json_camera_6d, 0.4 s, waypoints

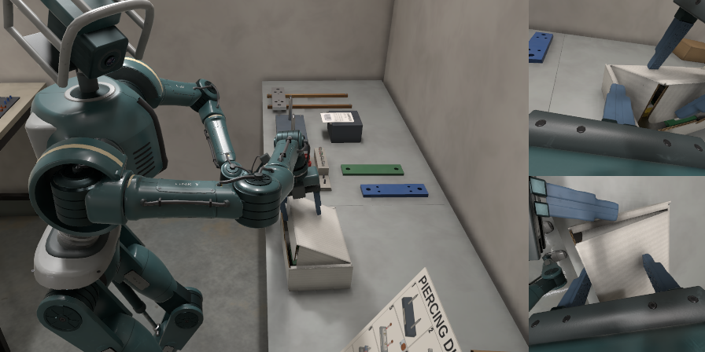R 96 94 1282, 18 82 55, 98 -18 -5, 75. L 100 74 1357, 92 37 -12, -31 52 -80, 0. Base. Camera 889, 0 -84 -55
{"right": {"position": [0.096, 0.094, 1.282], "rotation": [-0.061, -0.549, 0.834, 0.983, -0.180, -0.047], "gripper": 0.075}, "left": {"position": [0.100, 0.074, 1.357], "rotation": [0.233, -0.770, -0.595, -0.310, 0.521, -0.796], "gripper": 0.000}, "base": [0.000, 0.000, 0.000]}

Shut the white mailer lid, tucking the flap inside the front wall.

{"right": {"position": [0.082, 0.104, 1.289], "rotation": [-0.063, -0.549, 0.833, 0.994, -0.111, 0.002], "gripper": 0.101}, "left": {"position": [0.100, 0.078, 1.360], "rotation": [0.248, -0.763, -0.597, -0.303, 0.524, -0.796], "gripper": 0.000}, "base": [0.000, 0.000, 0.000]}
